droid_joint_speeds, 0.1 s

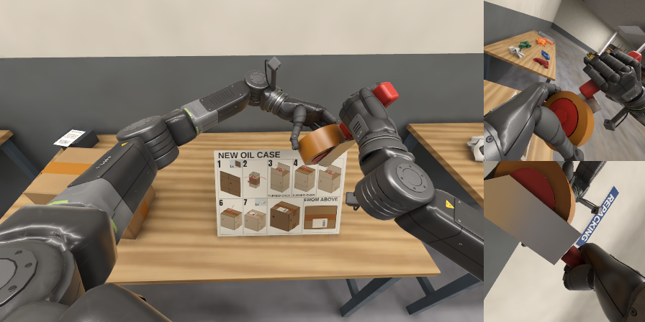R joints 68 24 -71 115 -19 -65 -7, 557 -5 1259, 95 -30 7, 28 94 20, 0, tips 13 61 107, 21 40 77, 6 40 66, -9 35 63, -20 33 61. L joints 73 32 -64 60 139 -75 -3, 516 69 1156, -65 -65 -38, -70 71 -2, 96, tips 15 22 118, 21 -108 123, 4 -102 125, -12 -100 121, -28 -95 107. Torso joints 386. Base. Head 29 43. Camera 67 40 1483, 64 35 -69, 48 -88 0

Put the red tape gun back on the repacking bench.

[-0.01, 0.02, 0.01, 0.02, 0.00, 0.01, 0.00, 1.00, 0.000, 0.000, 0.000, 0.000, 0.000, 0.000, 0.000, 0.000, 0.000, 0.000, 0.000, 0.000, 0.000, 0.000, 0.000, 0.00, 0.00, 0.00, 0.00, 0.00, 0.00, 0.00, 0.13, 0.000, -0.170, 0.040, 0.000, 0.101, 0.030, 0.000, 0.048, 0.009, 0.000, 0.000, 0.000, 0.000, 0.000, 0.000, 0.000, 0.000, 0.000, 0.00, 0.00, 0.00]
